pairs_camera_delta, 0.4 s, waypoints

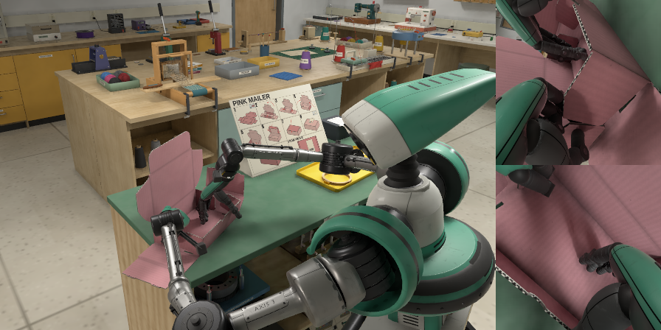R -83 159 1300, 31 89 33, -91 17 38, 96, tips 16 -13 122, 21 107 124, 4 104 124, -12 108 121, -29 106 101. L -222 205 1208, -46 60 66, -40 53 -75, 0, tips 16 -39 106, 19 -52 109, 6 -45 63, -10 -43 56, -22 -42 50. Base. Camera 734, 0 -90 -43

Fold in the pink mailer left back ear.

R: position x=+4 y=+4 z=+20 rotation rx=-1.4 ry=-11.1 rz=-10.8 thumb thumb_x=+0 thumb_y=+1 thumb_z=+0 index index_x=+0 index_y=+0 index_z=-1 middle middle_x=-3 middle_y=+30 middle_z=-9 ring ring_x=+0 ring_y=+0 ring_z=+0 little little_x=+0 little_y=+0 little_z=+0 | L: position x=+0 y=+2 z=+1 rotation rx=+2.1 ry=-5.0 rz=+8.5 grip=+1 thumb thumb_x=+5 thumb_y=-16 thumb_z=-8 index index_x=+5 index_y=+19 index_z=-18 middle middle_x=+0 middle_y=+0 middle_z=+0 ring ring_x=+0 ring_y=+0 ring_z=+0 little little_x=+0 little_y=+0 little_z=+0 | base forward=+0 left=+0 turn_left=+0.0
